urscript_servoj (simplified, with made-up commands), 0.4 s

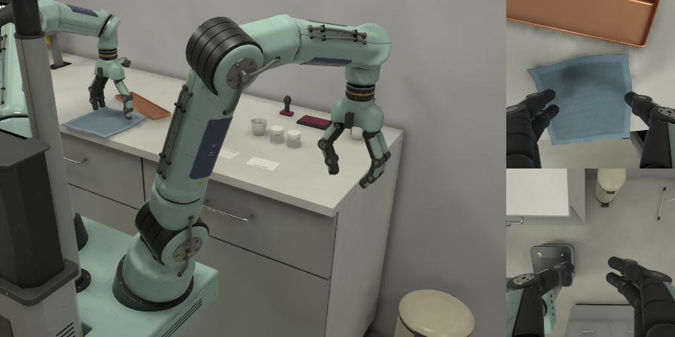R joints 21 -7 0 104 -46 91 49, 385 -475 182, 0 0 -100, -5 -100 0, 58, tips 0 -41 177, 15 39 178, -15 39 178. L joints 22 29 11 78 -51 83 58, 615 465 49, 1 2 -100, -7 -100 -2, 119, tips 0 71 177, 15 -71 178, -15 -69 178. Torso joints 438. Camera -684 -843 766, 77 44 -46, 51 -86 2
right: servoj([0.3596, -0.1216, 0.0038, 1.8103, -0.8082, 1.5957, 0.8482])
right: rq_move(158)
right: set_thumb([0.000, -0.041, 0.177])
right: set_index([0.015, 0.039, 0.178])
right: set_middle([-0.015, 0.039, 0.178])
left: servoj([0.3916, 0.4988, 0.1909, 1.3697, -0.8978, 1.4527, 1.0039])
left: rq_move(56)
left: set_thumb([0.000, 0.071, 0.177])
left: set_index([0.015, -0.071, 0.178])
left: set_middle([-0.015, -0.069, 0.178])
set_torso([0.438])

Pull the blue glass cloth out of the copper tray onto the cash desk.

left: servoj([0.3777, 0.4580, 0.1544, 1.4209, -0.8691, 1.4306, 1.2173])
left: rq_move(72)
left: set_thumb([0.000, 0.067, 0.177])
left: set_index([0.015, -0.065, 0.178])
left: set_middle([-0.015, -0.063, 0.178])
